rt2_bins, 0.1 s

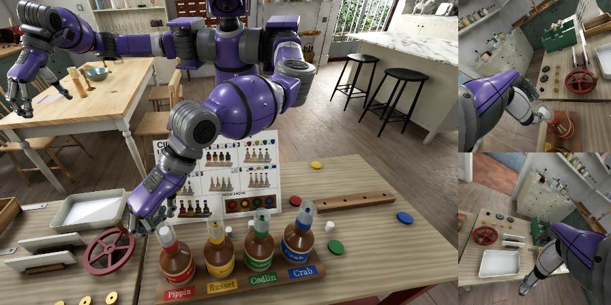R 516 -395 410, 0 0 -100, 100 -6 0, 96, tips 15 -12 123, 21 106 124, 4 106 125, -13 107 122. L 685 35 274, 0 -3 -100, -86 52 -2, 34, tips 15 -22 124, 24 -71 126, 6 -71 125, -10 -40 65. Base. Camera 871 262 643, -74 -26 -62, -30 95 -4

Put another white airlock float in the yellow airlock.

0 128 128 128 128 128 128 0 128 128 128 128 128 128 128 128 128 128 128 128 122 132 128 129 128 124 164 128 128 128 128 128 128 128 128 128 128 128 128 128 128 128
